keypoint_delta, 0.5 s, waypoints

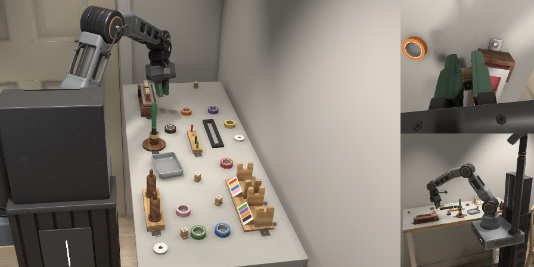R -102 769 1546, 10 98 -19, -88 0 -48, 14. Base. Camera 1729, 2 52 85, 100 -5 0

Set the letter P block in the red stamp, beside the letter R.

R454510539473501483493500508
